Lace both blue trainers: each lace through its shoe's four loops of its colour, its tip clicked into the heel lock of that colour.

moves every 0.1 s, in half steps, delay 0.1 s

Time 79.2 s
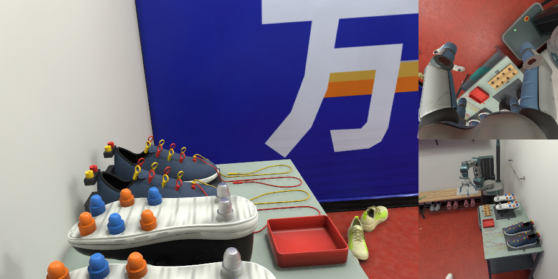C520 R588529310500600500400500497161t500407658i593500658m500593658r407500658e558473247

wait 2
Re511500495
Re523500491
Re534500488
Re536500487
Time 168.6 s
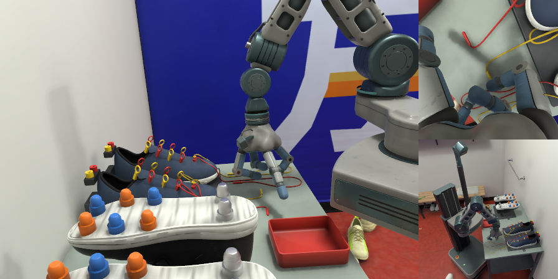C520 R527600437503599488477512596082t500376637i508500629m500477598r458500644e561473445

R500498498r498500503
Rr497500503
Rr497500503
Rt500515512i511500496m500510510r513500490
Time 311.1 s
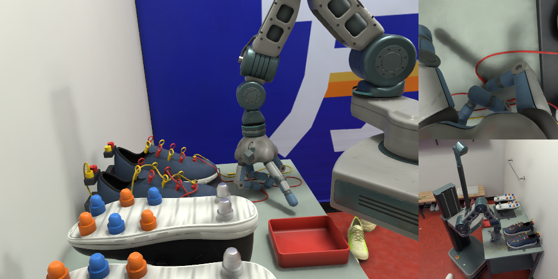C520 R526608439506599490451512586083t500374636i507500629m500476598r472500638e552478445

R502474498498516500500r488500505
R503466494500532502500r489500504
R505466493500544500500r495500503
R503474492500540500500r499500503
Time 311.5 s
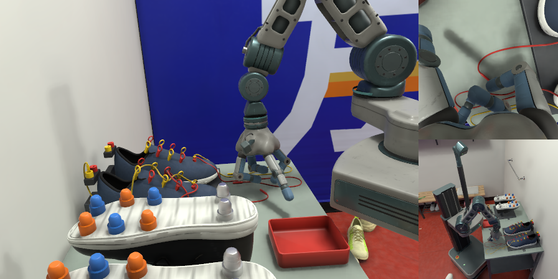C520 R527603438504599489466512593083t500374636i507500629m500476598r458500644e557475445

R503484494500528500500r501500503
R501492496500514500500r500500503
Rr498500503
Rr497500503
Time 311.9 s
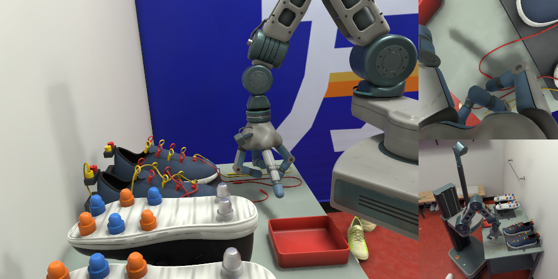C520 R527599437502599488483512598083t500374636i507500629m500476598r458500647e561472445

Rr496500503
Rt500517514i511500496m500511510r513500490
Rt500558531m500535524r523500476
Rt500599527m500538523
Rt500603507i505500497m500530516r512500485
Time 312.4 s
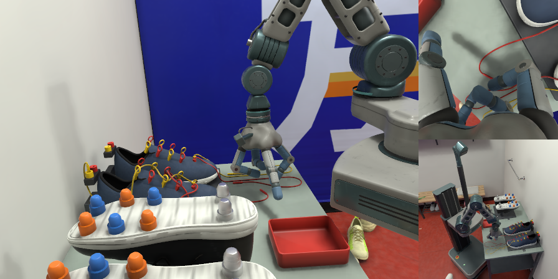C520 R527599437502599488483512598074t500394652i514500627m500487608r467500641e561472445

Rt500567494i504500499m500514505r505500493
Rt500530491m500506501r502500497
Rt500512495i502500500m500506501
hold
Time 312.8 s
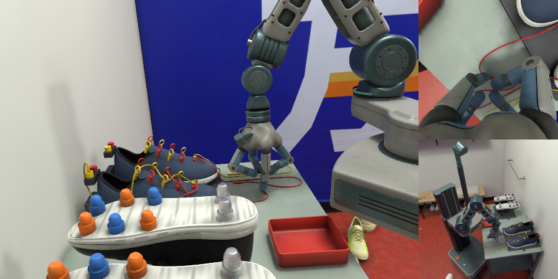C520 R527599437502599488483512598002t500494660i520500625m500515623r479500625e561472445

hold
Rt500492501m500495502
Rm500495502
Rt500492501m500495502
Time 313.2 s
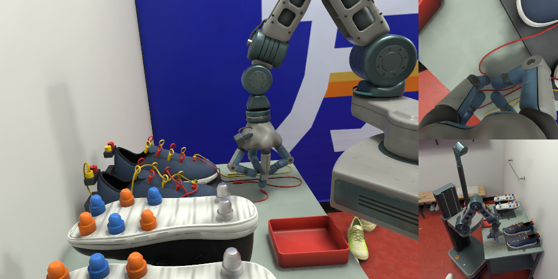C520 R527599437502599488483512598002t500498658i521500625m500519624r479500625e561472445

Rt500474509m500495502
Rt500473508m500495501
Rt500473507m500495501
Rt500472503m500494500
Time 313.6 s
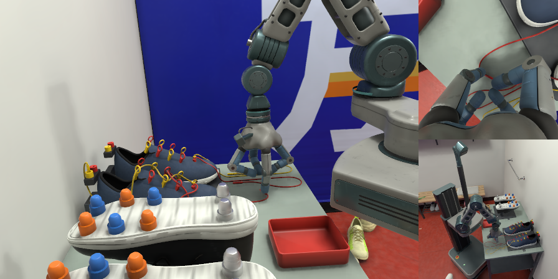C520 R527599437502599488483512598020t500473666i521500625m500512627r479500625e561472445

Rt500472501m500494499
Rt500472498m500494498
Rt500477497m500493496
Rt500478495m500493496
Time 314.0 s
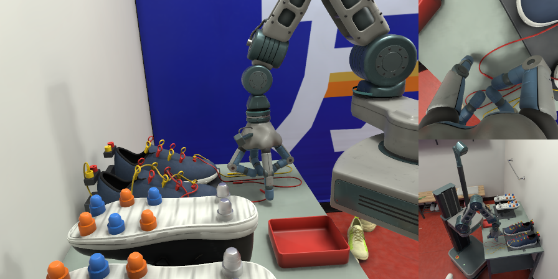C520 R527599437502599488483512598048t500439668i521500625m500506626r479500625e561472445

Rt500481494m500493496
Rt500492497m500495500
Rt500487494m500494497
Rt500481491m500494494
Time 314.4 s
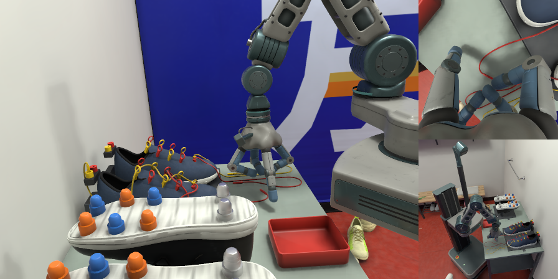C520 R527599437502599488483512598064t500416662i521500625m500498622r479500625e561472445

Rt500480490m500493492
Rt500480488m500494493
Rt500482488m500494494
Rt500483487m500494494
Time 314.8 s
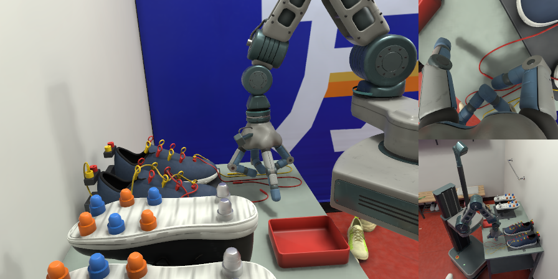C520 R527599437502599488483512598078t500394651i521500625m500491616r479500625e561472445

Rt500486488m500494494
Rm500495494
Rm500495494
Rt500499499m500495493
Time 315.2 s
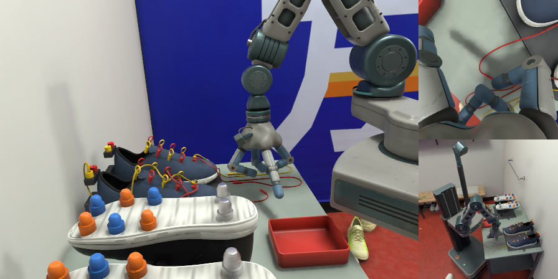C520 R527599437502599488483512598090t500375637i521500625m500484609r479500625e561472445

Rm500495493
Rm500495493
hold
R504504497500492500500
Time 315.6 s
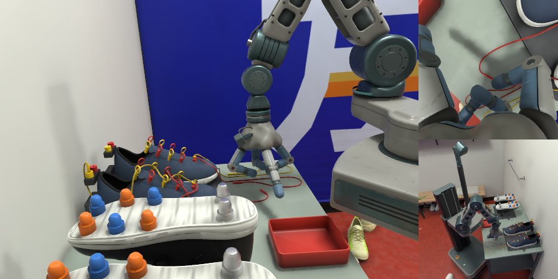C520 R527599437502599488483512598086t500374635i521500625m500478601r479500625e561472445

R507510491500480500500
R510520485500468500500
R510528483500462500500
R510534487500470500500
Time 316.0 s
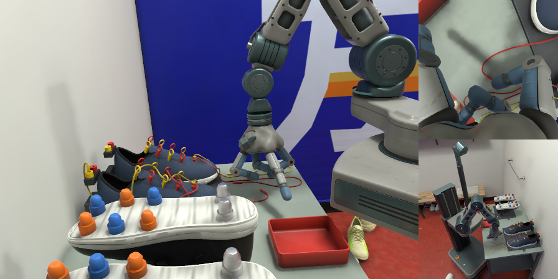C520 R528602435504599488470512595084t500374635i521500625m500476598r479500625e559473444

R507536493500482500500
R503532496
R500524498
R500514500
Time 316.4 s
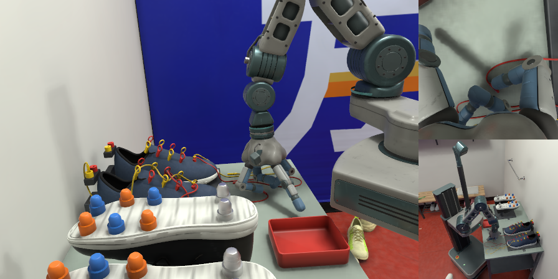C520 R530609433506599489456512589084t500374635i521500625m500476598r479500625e553477442

R500508500
R500504500
hold
hold
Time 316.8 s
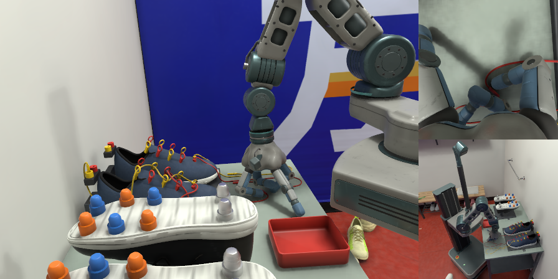C520 R530611433506599489456512589084t500374635i521500625m500476598r479500625e551479442

Ri495500502r505500502
hold
Ri495500502r505500502
Ri495500502r505500502
Ri495500502r505500502
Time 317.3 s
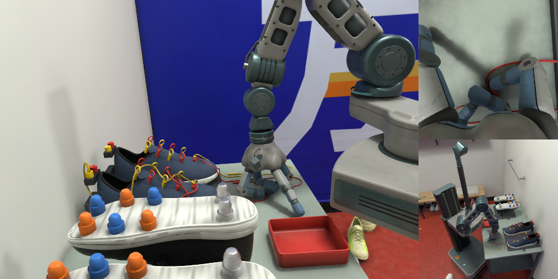C520 R530611433506599489456512589084t500374635i516500626m500476598r484500627e551479442

Ri495500501r505500501
Ri495500501r505500501
Ri495500501r505500501
Ri495500501r505500501
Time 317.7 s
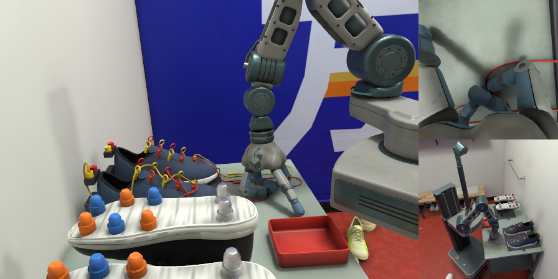C520 R530611433506599489456512589084t500374635i510500627m500476598r490500627e551479442

Ri495500501r505500501
Ri494500500r506500500
hold
R500504500500498500500
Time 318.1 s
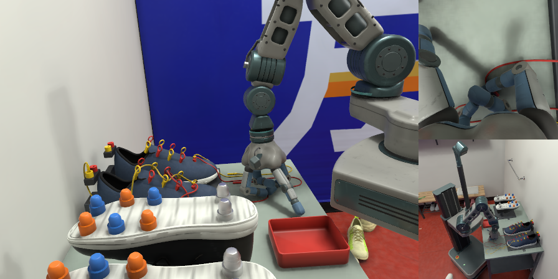C520 R530611433505599489456512589084t500374635i507500630m500476598r493500630e551478442

R500498500500488498500
R500488500501476496500
R492470501503456492500i494500496r506500496e509490489
R478452501503440490500e512484485
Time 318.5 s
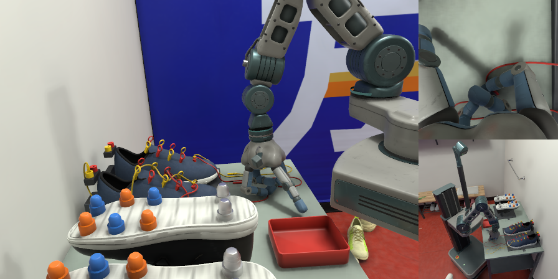C520 R530609433508599490448513585084t500374635i507500632m500476598r493500632e552478442

R451440502505430491500
R427434504507426491500
R408430506509424491500
R400428507509422491500
